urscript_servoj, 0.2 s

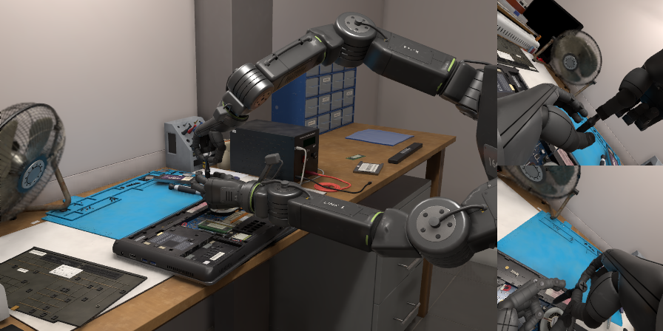R joints 117 25 -131 75 81 -70 98, 663 -246 135, 5 -1 -100, 66 -75 4, 2, tips 16 28 88, 15 48 90, 5 38 53, -9 36 47, -18 35 43. L joints 54 -12 -57 48 -46 -9 173, 662 -234 110, 23 -97 1, -97 -23 0, 23, tips 13 -22 105, 20 -57 106, 5 -57 105, -8 -34 55, -18 -33 50. Torso joints 566. Camera 730 846 450, -14 -95 -28, -99 14 0
servoj([2.0436, 0.4384, -2.2932, 1.3059, 1.4134, -1.2246, 1.7171]) # right
rq_move(247) # right
set_thumb([0.016, 0.028, 0.088]) # right
set_index([0.015, 0.048, 0.090]) # right
set_middle([0.005, 0.038, 0.053]) # right
set_ring([-0.009, 0.036, 0.047]) # right
set_little([-0.018, 0.035, 0.043]) # right
servoj([0.9486, -0.2136, -0.9896, 0.8348, -0.8019, -0.1494, 3.0279]) # left
rq_move(183) # left
set_thumb([0.013, -0.022, 0.105]) # left
set_index([0.020, -0.057, 0.106]) # left
set_middle([0.005, -0.057, 0.105]) # left
set_ring([-0.008, -0.034, 0.055]) # left
set_little([-0.018, -0.033, 0.050]) # left
set_torso([0.566])

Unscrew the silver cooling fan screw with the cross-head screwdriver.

servoj([2.0241, 0.5887, -2.2114, 1.4180, 1.3080, -1.0468, 1.4283]) # right
rq_move(255) # right
set_thumb([0.017, 0.041, 0.083]) # right
set_index([0.018, 0.035, 0.084]) # right
set_little([-0.018, 0.034, 0.043]) # right
servoj([0.9521, -0.2162, -0.9888, 0.8284, -0.8016, -0.1476, 3.0291]) # left
rq_move(182) # left
set_middle([0.005, -0.056, 0.105]) # left
set_ring([-0.008, -0.035, 0.055]) # left
set_torso([0.565])
